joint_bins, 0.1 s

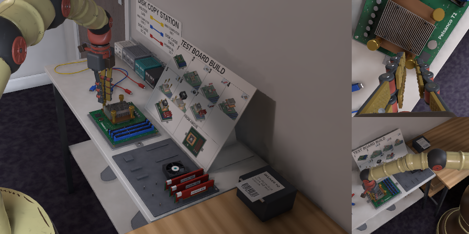R joints -46 64 14 42 0 60 111, 590 592 78, 0 0 -100, -90 -43 0, 16. Torso joints 265. Camera 42 -562 830, 51 67 -55, 81 -58 4

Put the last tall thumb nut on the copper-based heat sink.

128 128 128 128 128 128 166 50 128
